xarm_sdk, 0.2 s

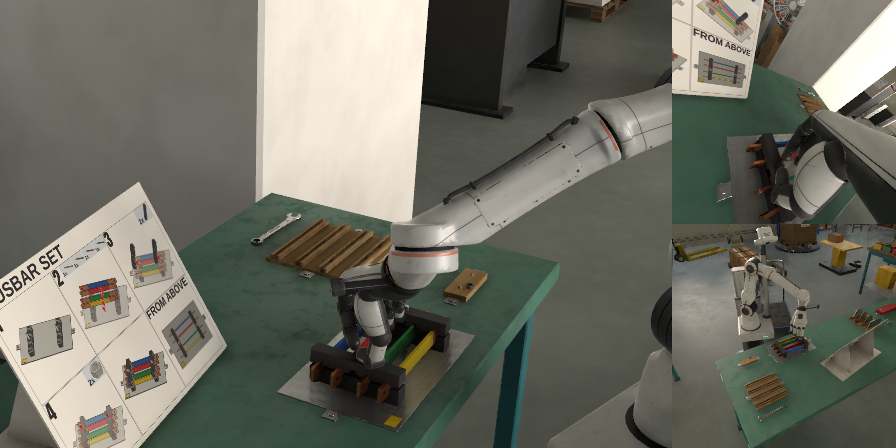R 420 349 921, 5 -3 -100, 91 -41 6, 4, tips 24 49 155, 26 85 157, 9 61 105, -14 57 94, -30 56 84. Base. Camera -545 1387 1772, 64 -65 -41, -70 -72 4
arm.set_servo_cartesian([420.4, 348.9, 920.9, 176.4, 0.6, 65.6])
arm.set_gripper_position(22)
arm.move_thumb(24.2, 48.6, 154.8)
arm.move_index(25.6, 85.2, 157.3)
arm.move_middle(9.0, 61.5, 105.3)
arm.move_ring(-14.3, 57.1, 93.5)
arm.move_little(-30.0, 55.6, 84.5)
base.move(0.0, 0.0, 0.0)

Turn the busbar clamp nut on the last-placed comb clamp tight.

arm.set_servo_cartesian([422.0, 348.6, 922.3, 176.1, -0.1, 87.5])
arm.set_gripper_position(23)
arm.move_thumb(24.2, 48.7, 154.8)
arm.move_index(25.6, 85.0, 157.2)
arm.move_middle(8.9, 61.6, 104.9)
arm.move_ring(-14.4, 57.2, 93.5)
arm.move_little(-29.5, 55.6, 84.4)
base.move(0.0, 0.2, 0.0)
